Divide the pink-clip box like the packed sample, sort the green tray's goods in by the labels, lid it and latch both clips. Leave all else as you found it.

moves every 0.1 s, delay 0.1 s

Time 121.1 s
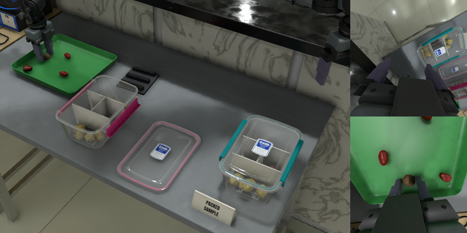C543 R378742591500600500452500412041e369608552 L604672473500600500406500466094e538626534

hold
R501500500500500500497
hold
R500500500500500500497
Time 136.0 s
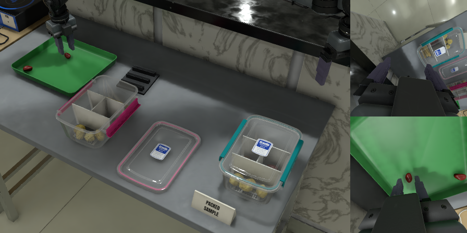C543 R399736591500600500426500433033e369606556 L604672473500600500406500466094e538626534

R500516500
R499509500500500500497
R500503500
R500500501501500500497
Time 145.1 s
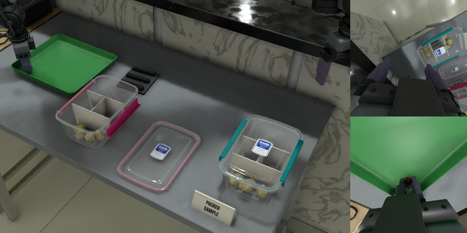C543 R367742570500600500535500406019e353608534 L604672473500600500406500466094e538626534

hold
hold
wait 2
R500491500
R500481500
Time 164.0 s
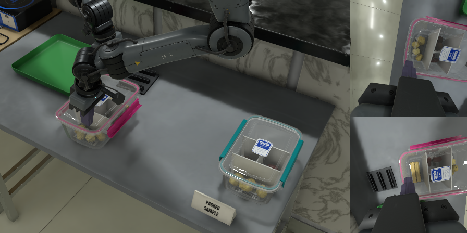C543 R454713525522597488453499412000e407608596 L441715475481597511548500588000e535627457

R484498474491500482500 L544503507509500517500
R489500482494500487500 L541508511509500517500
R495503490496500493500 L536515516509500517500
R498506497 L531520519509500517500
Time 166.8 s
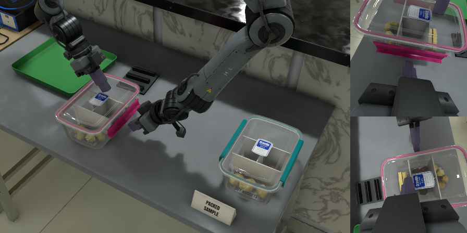C543 R448718514547584474453500412000e403611588 L468735491438571534548500588000e550621458

L491507504
L496504501
L499500500
L501496500
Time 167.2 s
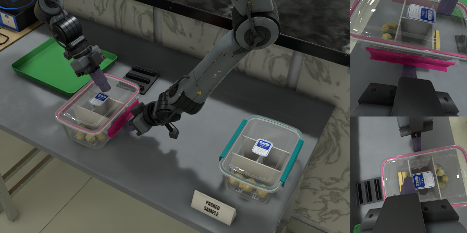C543 R448718514547584474453500412000e403611588 L463738493438571534548500588000e544623459

L502493499
L504492497
L505490497501499500500
L507488496
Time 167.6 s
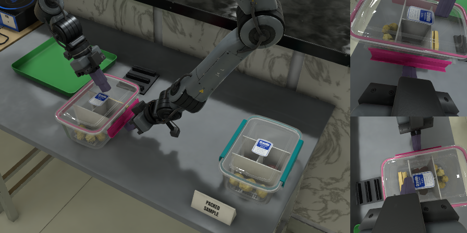C543 R448718514547584475453500412000e403611588 L464736492438571533548500588000e547622459

L508488495500500500500
L506487496498500497500
L505488497496500493500
L503488499493500488500
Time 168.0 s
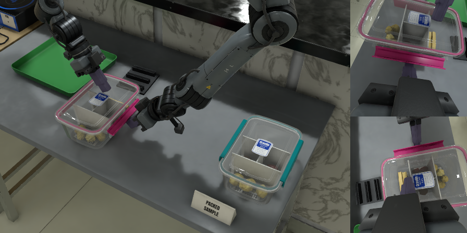C543 R448718514547584475453500412000e403611588 L467731491439572533547500588000e553619458

L502490499490500482500
L499490500488500479500
L497490501488500478500
L496491503490500480500
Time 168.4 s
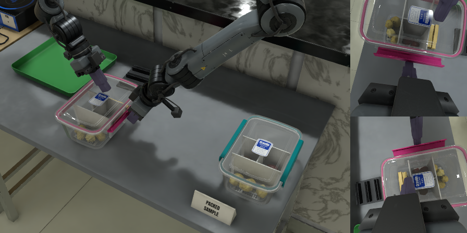C543 R448718514547584475453500412000e403611588 L468726490460589521547500588000e556616463

L495492503491500483500
L493495503494500489500
L492497504497500494500
L490498505498500496500
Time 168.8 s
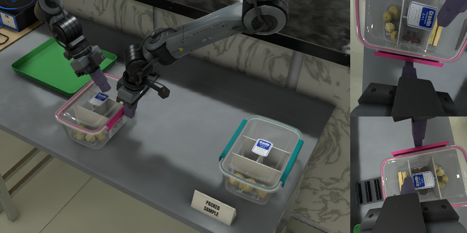C543 R448718514547584474453500412000e403611588 L467722491483598509547499588000e549619468

L489498506498500497500
L490498505
hold
R502507500
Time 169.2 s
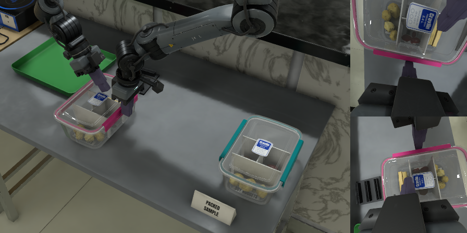C543 R447718514547585475453500412000e403611588 L465722492489599506547499588000e545621468

hold
hold
hold
L500499500
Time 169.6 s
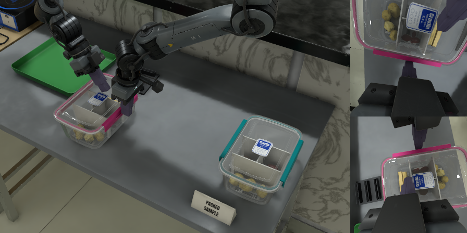C543 R447718514547585475453500412000e403611588 L465722492490599506547499588000e544621468

R502505500 L505496497
R502494500 L506487496501500504500
R499483501 L503479497503500505500
R486480504499500498500 L489480501505500508500
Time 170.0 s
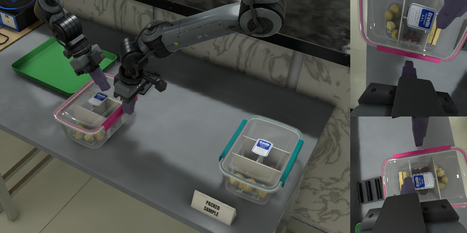C543 R448716514547585475453500412000e403610589 L467717491485599508547500588000e548620467

R470486507498500497500 L473486503506500511500
R460494509498500496500 L464493504506500512500
R457501510498500495500 L463497504506500512500
R456504510497500495500 L462499504506500512500
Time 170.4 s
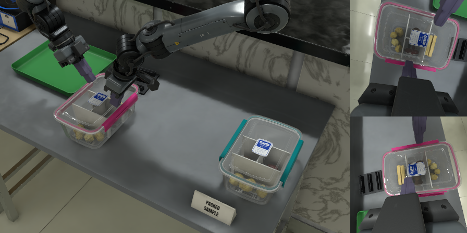C543 R434711517551582473452500412000e397605592 L455712492470594516547500588000e551619468

R457505510497500495500 L463499504506500511500e483506506
R461509508497500495500 L467500504506500510500e483505505
R468516505497500495500 L474503503505500508500e485505502
R480526501497500495500 L486507500
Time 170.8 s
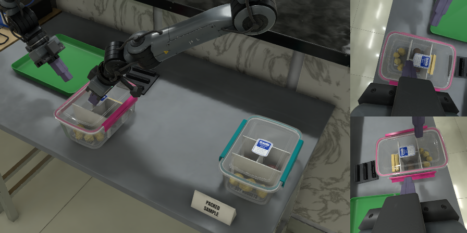C543 R416714521557576469452500412000e392603588 L440712494456586524547500588000e544621470

R490533498498500495500 L496510500501500502500
R499532496499499496500 L500512500500500501500
R503527495499500498500 L501513499
R504521497 L500512500
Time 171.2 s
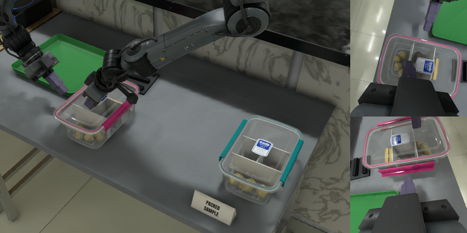C543 R413727519562571467453500412000e392611573 L437716494453585525547500588000e540623470

R505515498500500500500 L501510500
R503508498 L501508500
hold
hold
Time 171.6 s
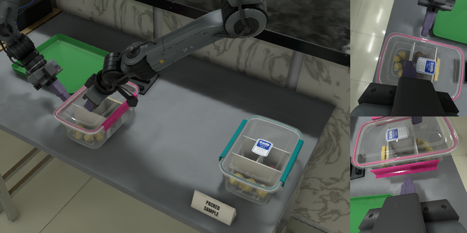C543 R415732518562570466453500412000e395615564 L437718494453584525547500588000e539623470

hold
hold
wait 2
R503502500
R507505498500501500500
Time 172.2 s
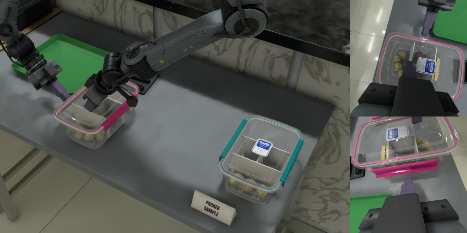C543 R415733519562571466453500412000e395615565 L437718494453584525547500588000e539623470

R511509496
R512511495500501500500
R510509496
R508506498501501500500
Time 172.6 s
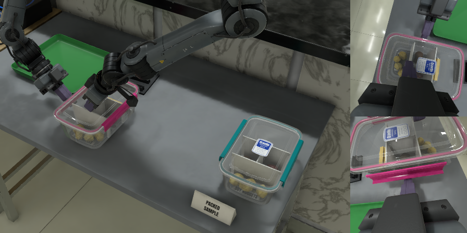C543 R420737517562570465451500413000e398617562 L437718494453584525547500588000e539623470

R504503499
hold
R499497501
R499493502
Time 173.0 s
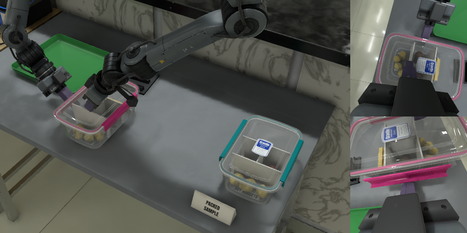C543 R421738516562571466451501413000e399618561 L437718494453584525547500588000e539623470

R496491503
R495490503499500500500
R494489503
R493488504500500500500
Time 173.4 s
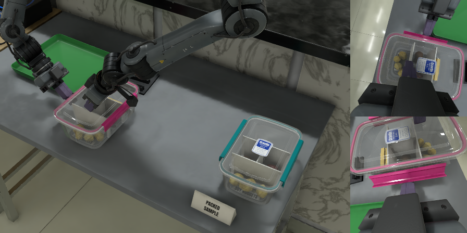C543 R419734518561571465451500413000e397616566 L437718494453584525547500588000e539623470

R494487504502500502500
R496487503504500506500
R497489503507500513500
R498489502510500518500
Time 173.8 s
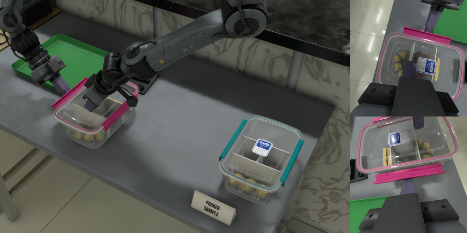C543 R417729519556577469451501413000e395612575 L437718494453584525547500588000e539623470

R500489500512500521500
R502490498512500521500
R504491497511500519500
R505493497509500516500
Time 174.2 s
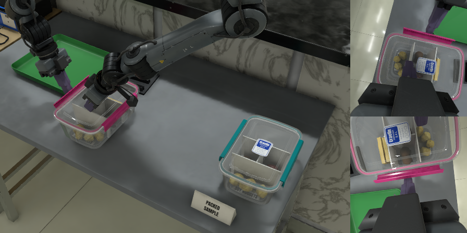C543 R417724519529594484451500413000e396607586 L437718494453584525547500588000e539623470

R506495496506500511500
R508497496504500506500
R510498494502500503500
R512499494501499502500
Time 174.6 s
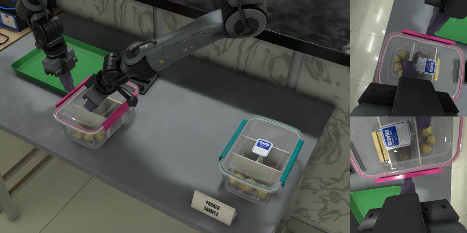C543 R418722518513599493450501413000e398608586 L437718494453585525547500588000e539623470

R511499494
L501508501
hold
hold
R502500499
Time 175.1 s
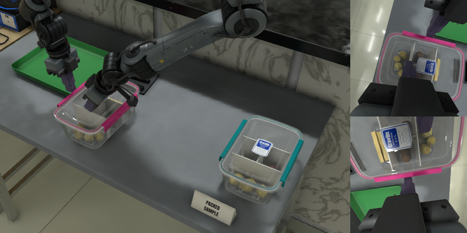C543 R419721518510599494450500413000e398609585 L437718494453585525547500588000e539623470

R496497503 L501506501
R491486506 L501495501
R487474507500500500523 L503481500500500499523
R489468506 L511469494498501496500
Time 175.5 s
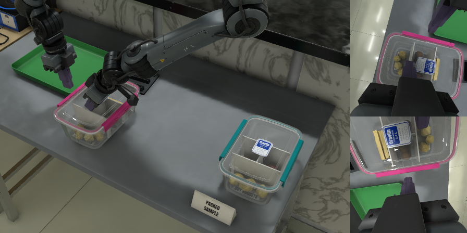C543 R416717519512599493451500413000e397607587 L437716494453585525547500588000e540623470

R491467505500500500540 L523468486495501492540
R492469505500500499540 L532471481494501489540
R492472505500500499540e488484507 L536474480493501488540
R492474505500500500540 L537475479493501487540
